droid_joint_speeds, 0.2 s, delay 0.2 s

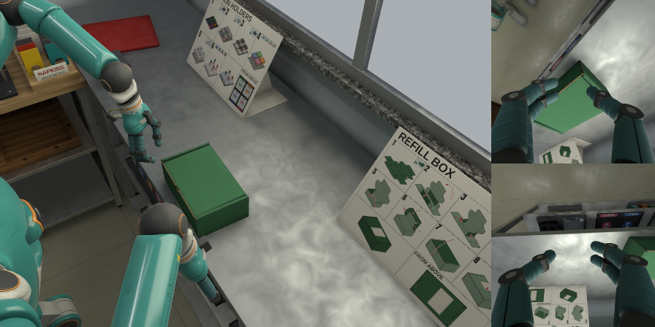R joints 76 104 -34 131 99 -84 -36, 419 -316 177, 24 1 -97, -1 100 0, 53, tips 0 -36 146, 12 34 147, -12 34 147. L joints 148 64 -117 114 109 -56 -70, 491 113 150, 17 -11 -98, 76 64 6, 42, tips 0 29 145, 12 -30 147, -12 -30 147. Torso joints 390. Base. Camera 262 -719 948, 37 59 -72, 85 -53 0

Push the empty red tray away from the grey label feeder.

[-0.02, 0.00, -0.01, 0.00, -0.01, 0.02, 0.00, 0.58, 0.000, 0.000, 0.000, 0.000, 0.000, 0.000, 0.000, 0.000, 0.000, -0.10, 0.76, 0.12, 0.15, -0.22, -0.44, 0.75, 0.76, 0.000, -0.005, -0.001, 0.000, 0.012, 0.000, 0.000, 0.012, 0.000, 0.005, 0.000, 0.000, 0.00]
